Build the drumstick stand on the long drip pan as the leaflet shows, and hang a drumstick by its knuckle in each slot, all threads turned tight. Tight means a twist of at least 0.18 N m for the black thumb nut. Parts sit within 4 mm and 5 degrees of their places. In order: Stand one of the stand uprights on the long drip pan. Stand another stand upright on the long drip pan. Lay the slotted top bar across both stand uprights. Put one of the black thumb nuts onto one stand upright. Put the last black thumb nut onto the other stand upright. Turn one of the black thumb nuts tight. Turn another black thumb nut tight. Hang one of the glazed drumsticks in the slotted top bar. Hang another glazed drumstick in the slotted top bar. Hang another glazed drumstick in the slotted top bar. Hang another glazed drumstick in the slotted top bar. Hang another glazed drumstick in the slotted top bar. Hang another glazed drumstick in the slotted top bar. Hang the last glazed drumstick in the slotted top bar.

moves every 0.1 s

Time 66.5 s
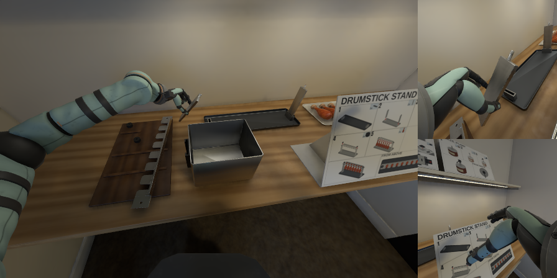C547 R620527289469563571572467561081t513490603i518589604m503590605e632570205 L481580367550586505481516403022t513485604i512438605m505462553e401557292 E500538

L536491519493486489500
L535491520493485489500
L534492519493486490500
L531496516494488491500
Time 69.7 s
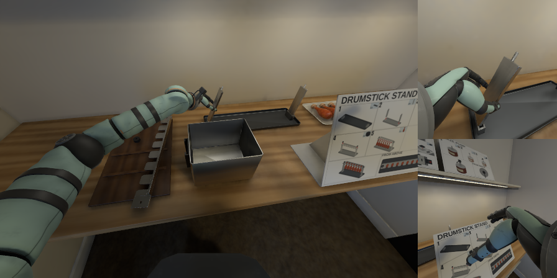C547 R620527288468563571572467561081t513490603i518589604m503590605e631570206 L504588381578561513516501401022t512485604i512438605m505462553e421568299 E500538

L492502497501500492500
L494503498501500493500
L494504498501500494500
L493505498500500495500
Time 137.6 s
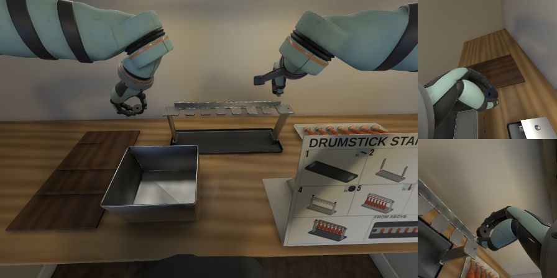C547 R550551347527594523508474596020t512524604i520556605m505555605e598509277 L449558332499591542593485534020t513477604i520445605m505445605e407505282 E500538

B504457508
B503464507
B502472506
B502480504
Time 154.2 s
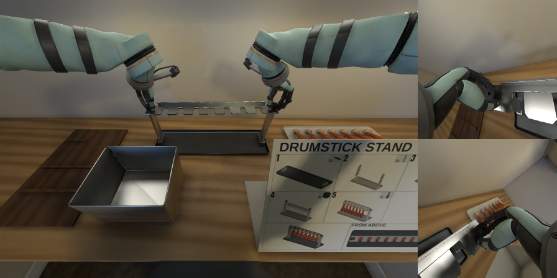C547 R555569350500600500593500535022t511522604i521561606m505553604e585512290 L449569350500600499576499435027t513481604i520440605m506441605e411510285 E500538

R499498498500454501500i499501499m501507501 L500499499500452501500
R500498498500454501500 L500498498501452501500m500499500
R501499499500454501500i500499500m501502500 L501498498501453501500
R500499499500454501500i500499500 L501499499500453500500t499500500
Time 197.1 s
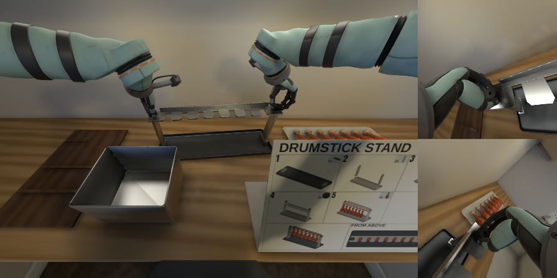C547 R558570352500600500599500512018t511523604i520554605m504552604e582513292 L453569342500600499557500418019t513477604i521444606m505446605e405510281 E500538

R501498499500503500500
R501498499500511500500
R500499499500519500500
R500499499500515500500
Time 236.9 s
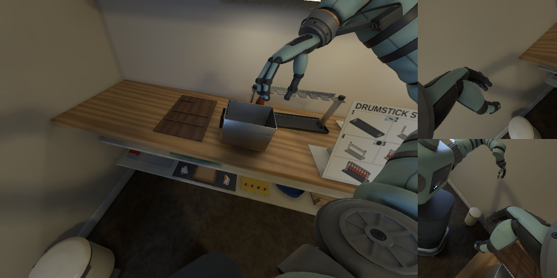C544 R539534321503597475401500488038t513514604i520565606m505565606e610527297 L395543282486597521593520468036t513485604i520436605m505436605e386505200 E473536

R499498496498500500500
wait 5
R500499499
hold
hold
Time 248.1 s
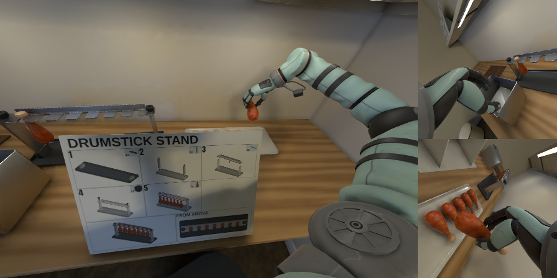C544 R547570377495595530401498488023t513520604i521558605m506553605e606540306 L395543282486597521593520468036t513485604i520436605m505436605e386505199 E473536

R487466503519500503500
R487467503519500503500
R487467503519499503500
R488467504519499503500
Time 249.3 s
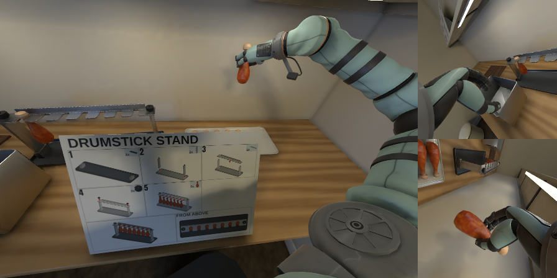C544 R533536384486553584401497485022t513520604i521558605m506553605e609534302 L395543282486597521593520468036t513485604i520436605m505436605e386505199 E473536

hold
Rt502519495i498489497m499494498
hold
hold
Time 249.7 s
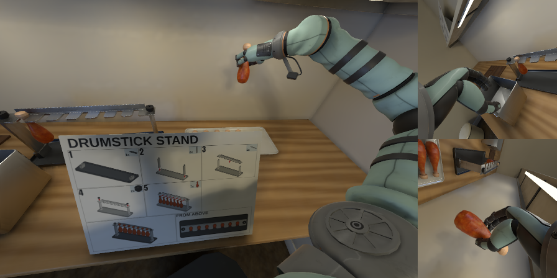C544 R533536384486553584401497485022t513521604i520558605m505553605e609534302 L395543282486597521593520468036t513485604i520436605m505436605e386505199 E473536

B500501500
B500506501
B500512502
B500518502
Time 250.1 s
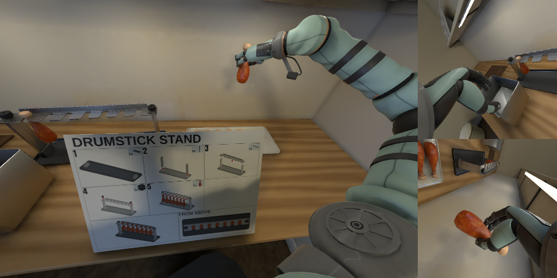C544 R532536384486553584401496485022t513521604i520558605m505553605e608534302 L394542282486597521593520468036t513485604i520436605m505436605e386505199 E473536

B500525503
B500531504
B500537505
B500542505
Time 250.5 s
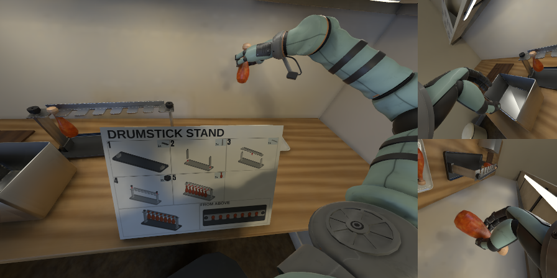C544 R532536384486553584401496485022t513521604i520558605m505553605e610534302 L394543282486597521593520468036t513485604i520436605m505436605e387505200 E473536

B500547506
B500552507
B500556507
B500560507
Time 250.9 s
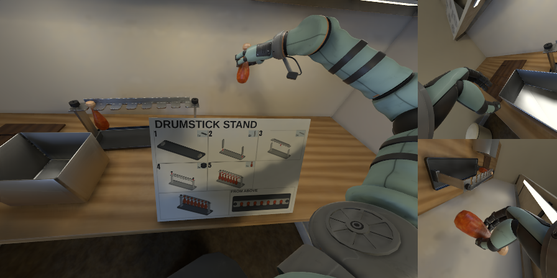C544 R533536384486553584401497485022t513521604i520558605m505553605e611534303 L395543282486597521593520468036t513485604i520436605m505436605e388505201 E473536

B499563508
B499566509
Rt501518495 B500569509
B500570509
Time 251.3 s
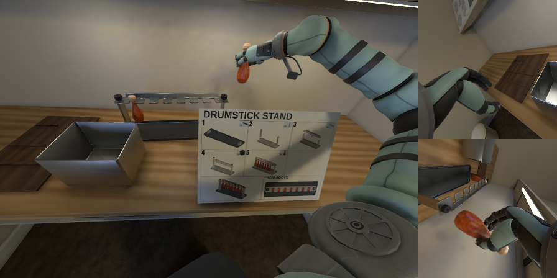C544 R533536384486553584401497485022t513521604i520558605m505553605e612534303 L395543282486597521593520468036t513485604i520436605m505436605e389505201 E473536

B500571509
B500572509
B499572509
B499572509
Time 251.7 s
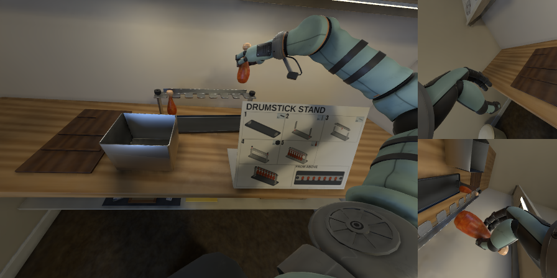C544 R533536384486553584401497485022t513521604i520558605m505553605e609534301 L395543282487597521593520468036t513485604i520436605m505436605e386505199 E473536

B500571509
B500568509
B499566509
B499564508
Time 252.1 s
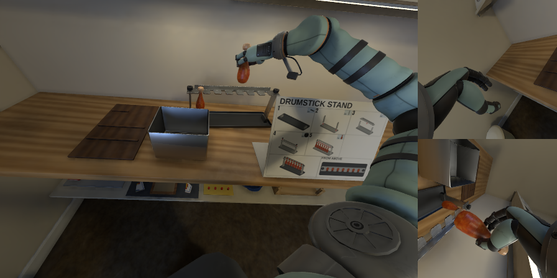C544 R533536384486553584401497485022t513521604i520558605m505553605e613534303 L395543282487597521593520468036t513485604i520436605m505436605e390505201 E473536

B500561508
B500557508
B500552507
B500548506
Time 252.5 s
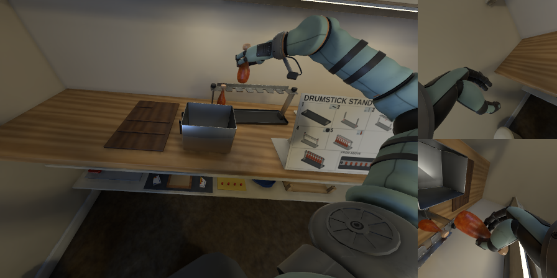C544 R533535384486553584401497485022t513521604i520558605m505553605e612534303 L395543282487597521593520468036t513485604i520436605m505436605e389505201 E473536

B500543505
B500538504
B500532504
B500526504
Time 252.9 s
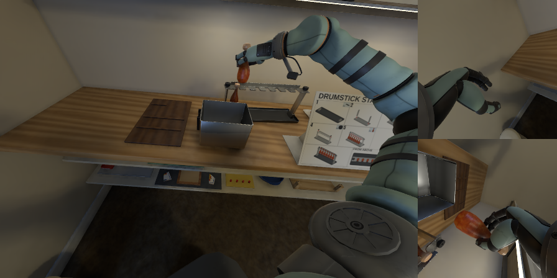C544 R533535384486553584401497485022t513521604i520558605m505553605e611534303 L395543282487597521593520468036t513485604i520436605m505436605e388505201 E473536

B500519503
B500513501
B500507501
hold
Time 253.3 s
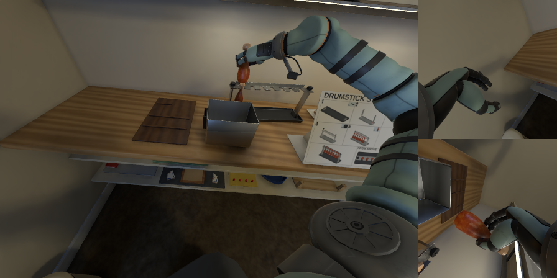C544 R533536384486553584401497485022t513521604i520558605m505553605e609534302 L395543282487597521593520468036t513485604i520436605m505436605e387505200 E473536

hold
hold
hold
hold
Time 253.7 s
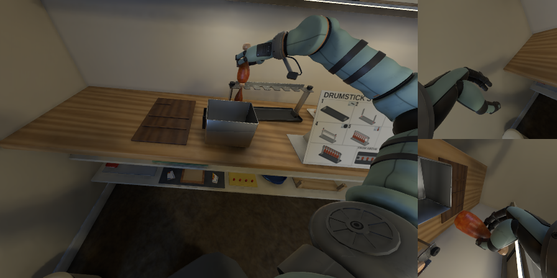C544 R533536384486553584401497485022t513521604i520558605m505553605e608534302 L395543282486597521593520468036t513485604i520436605m505436605e386505199 E473536

hold
hold
hold
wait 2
R504503503
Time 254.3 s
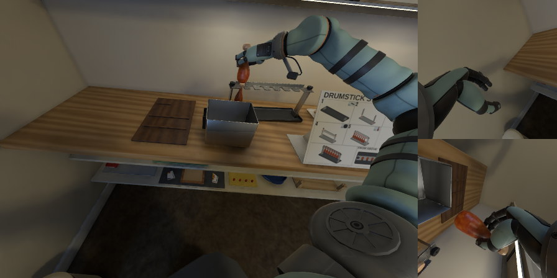C544 R533536385486553584401497485022t513521604i520558605m505553605e609534302 L395543282486597521593520468036t513485604i520436605m505436605e386505199 E473536

R510509508
R519518516
R526525524
R530530528
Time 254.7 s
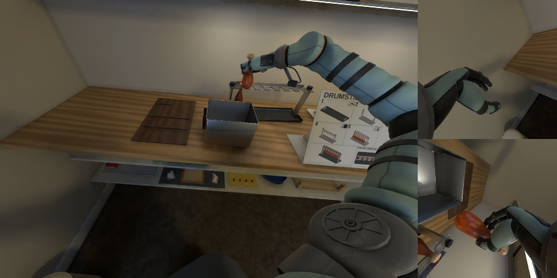C544 R542546394485553584401496485022t512521604i520558605m505553605e609537302 L395543282486597521593520468036t513485604i520436605m505436605e386505200 E473536

R532531529
R531531529
R530532528
R527532525
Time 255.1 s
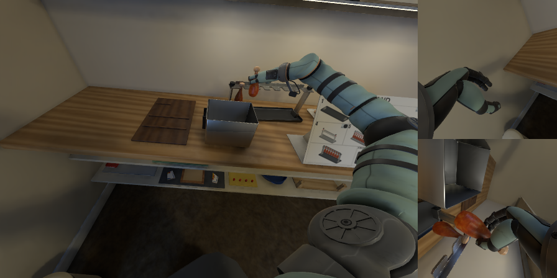C544 R556561407485553583401496485022t512521604i520558605m505553605e607547307 L395543282486597521593520468036t513485604i520436605m505436605e386505199 E473536

R522532521
R514533514500500499500
R506533508
R502529504
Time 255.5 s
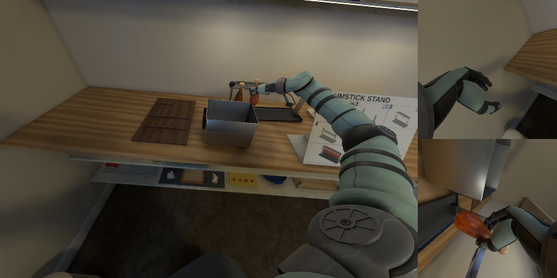C544 R561576413485553583401497484022t512521604i520558605m505553605e603556311 L395543282486597521593520468036t513485604i520436605m505436605e386505199 E473536

R500523502
R499512500
R500504499
hold
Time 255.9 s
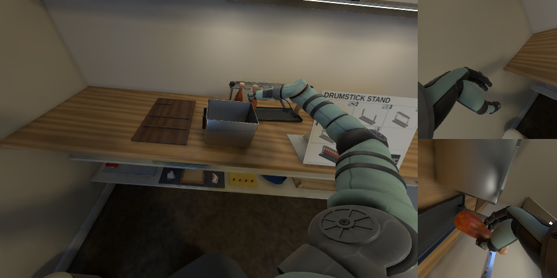C544 R561582414485553583401497485022t512521604i520558605m505553605e602560311 L395543282486597521593520468036t513485604i520436605m505436605e386505199 E473536

R499498498
hold
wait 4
R499497497
hold
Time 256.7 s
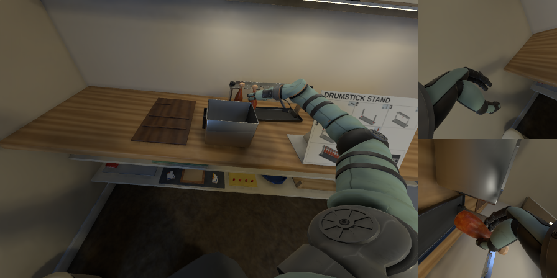C544 R561582414485553583401497485022t512521604i520558605m505553605e602560311 L395543282486597521593520468036t513485604i520436605m505436605e386505199 E473536

hold
hold
R499498507502499500500
R499499516503499499500
R499500519505500499500
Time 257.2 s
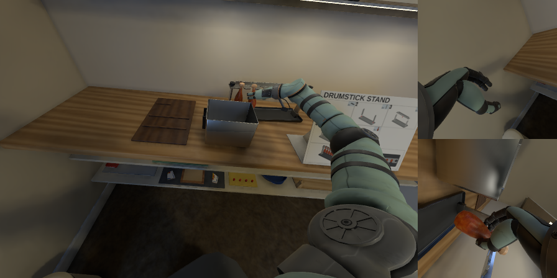C544 R561582418485551584401498484022t512521604i520558605m505553605e598561314 L395543282486597521593520468036t513485604i520436605m505436605e386505199 E473536

R498501519507500500500
R499502517509500500500
R499502513510501500500t501518494i498488496m501494498
R499503508510501500500
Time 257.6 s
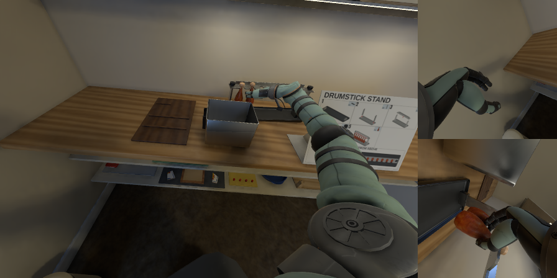C544 R560583426484541590401499483022t512521604i520558605m505553605e590564319 L395543282486597521593520468036t513485604i520436605m505436605e386505199 E473536

R500504503509501500500
hold
R500500498502500500500t502514497i499492498m500496499
Rt501505500i500497500m500499500
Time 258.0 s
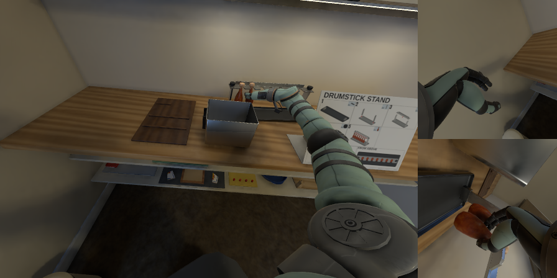C544 R560584428485533593401501484022t511520604i519557605m506554605e589567319 L395543282486597521593520468036t513485604i520436605m505436605e386505199 E473536

R499499499t501500500i500501500m500501500
Rt501499500i500501500m500501500
Rt501499500i500502500m500502500
Rt501499500i500502500m500502500
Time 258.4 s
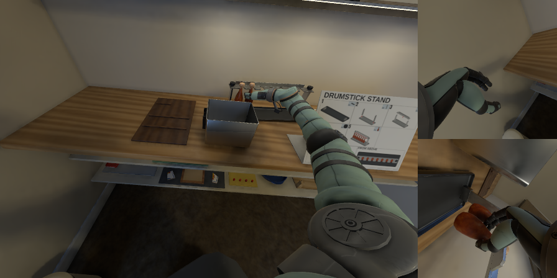C544 R560585428485533593401501484027t511518604i519560605m506555606e589567319 L395543282486597521593520468036t513485604i520436605m505436605e386505199 E473536

Rt501497500i500504500m500504500
Rt501497499
hold
Rt501500500i500499500m500504500
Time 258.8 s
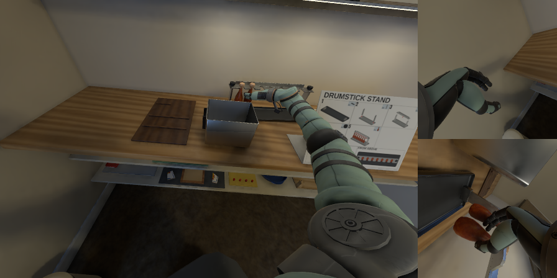C544 R560585428485533593401501484033t512515604i519563605m506559606e589567319 L395543282486597521593520468036t513485604i520436605m505436605e386505199 E473536

hold
Rm499503500
Ri501500500
hold
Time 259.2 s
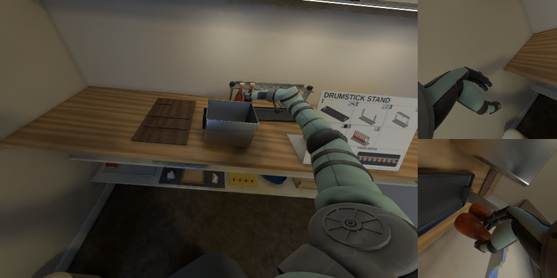C544 R560585428485533593401501484034t513516604i519562605m506563606e589567319 L395543282486597521593520468036t513485604i520436605m505436605e386505199 E473536

hold
hold
hold
hold
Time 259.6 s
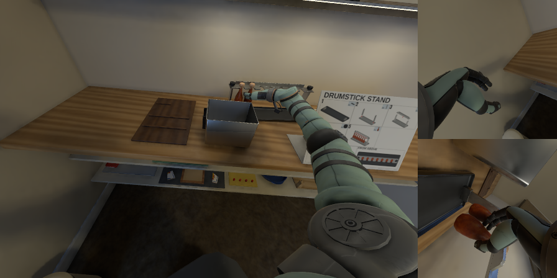C544 R560585428485533593401501484034t513516604i520562605m505563606e589567319 L395543282486597521593520468036t513485604i520436605m505436605e386505199 E473536

hold
R500495493
R501491487
R500485478500500499500
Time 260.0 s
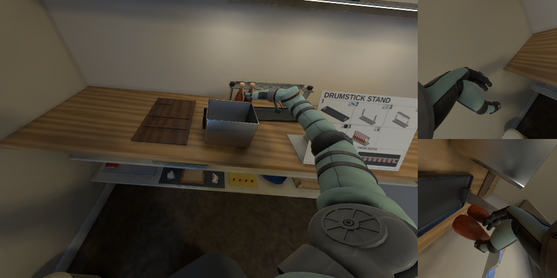C544 R561583425485533593401501484034t513516604i520562605m505563606e593567317 L395543282486597521593520468036t513485604i520436605m505436605e386505199 E473536

R496480471501498498500t500498500i500502500m500502499
R486479468503494494500
R475479468504491490500m500502500
R468480470505489488500
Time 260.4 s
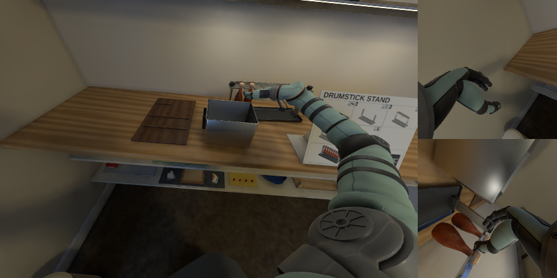C544 R555575413482531593403510478037t513514604i520564605m505564605e605561309 L395542282486597521593520468036t513485604i520436605m505436605e386505199 E473536

R464480471505488487500
R464480470506487486500
R464480470506487486500
R465480470505487486500
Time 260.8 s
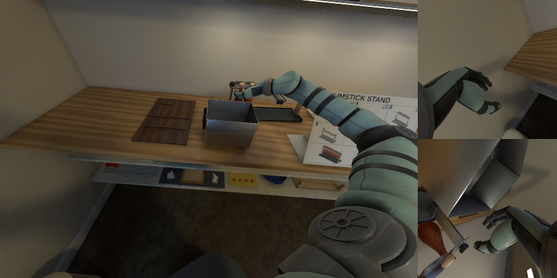C544 R539567400471527592413532463038t512514604i520564605m505565605e607552307 L395543282486597521593520468036t513485604i520436605m505436605e386505199 E473536

R466480472505487487500
R468482474506487487500
R470483476506487487500
R473483479505486487500
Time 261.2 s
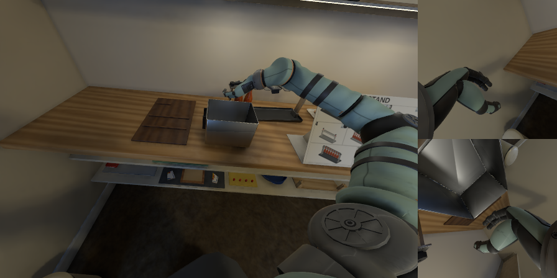C544 R525560389459526588430552452038t512514604i520564605m505565605e605545309 L395543282486597521593520468036t513485604i520436605m505436605e386505200 E473536

R475484481505486488500
R477485484505486489500
R479486486505486489500
R482488489506486489500
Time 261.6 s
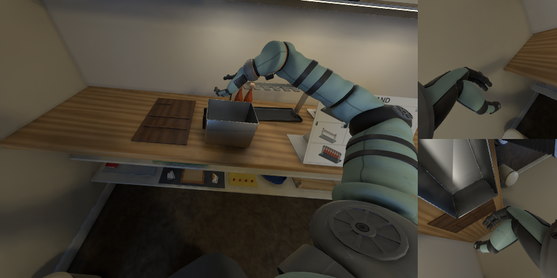C544 R514554382446528580452567444038t512514604i520564605m505565605e599543314 L395543282486597521593520468036t513485604i520436605m505436605e386505199 E473536

R484489491506485489500
R486489493505485490500
R489490495505485490500
R491491497505485490500
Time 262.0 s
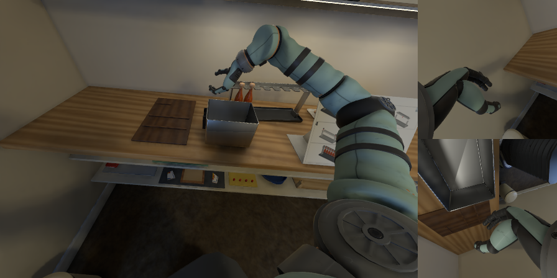C544 R508551379435531570474577442038t512514604i520564605m505565605e592541318 L395543282486597521593520468036t513485604i520436605m505436605e386505199 E473536

R492492499504485491500
R493492500504484491500
R494493500504484490500
R495494500504485490500
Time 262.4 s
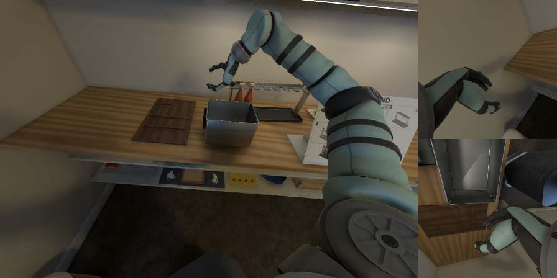C544 R504548379425537555500583444038t512514604i520564605m505565605e584537322 L395543282486597521593520468036t513485604i520436605m505436605e386505199 E473536

R496494500504486489500
R497495499504486489500
R498497499503485489500
R500498500502486489500
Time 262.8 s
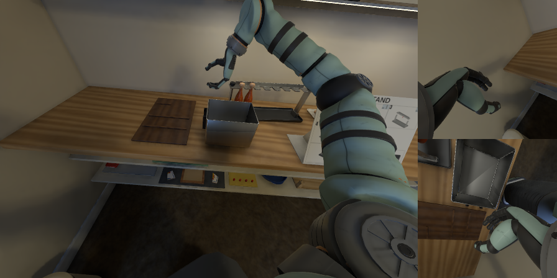C544 R503547378421548537529583452038t512514604i520564605m505565605e577532324 L395543282486597521593520468036t513485604i520436605m505436605e386505199 E473536

R501499500502486488500
R503499499502486488500
R504500499502486488500
R505502499501487487500
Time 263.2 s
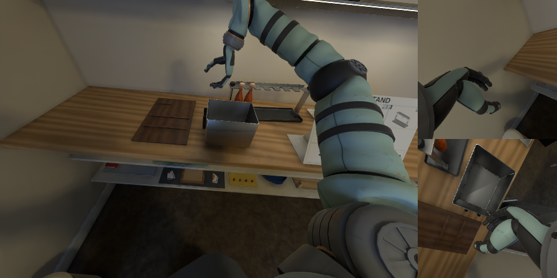C544 R504548378424562521552577464038t512514604i520564605m505565605e569526324 L395543282486597521593520468036t513485604i520436605m505436605e386505199 E473536

R506503499501487486500
R507504498500487486500
R508505498500487486500
R509506499500488486500
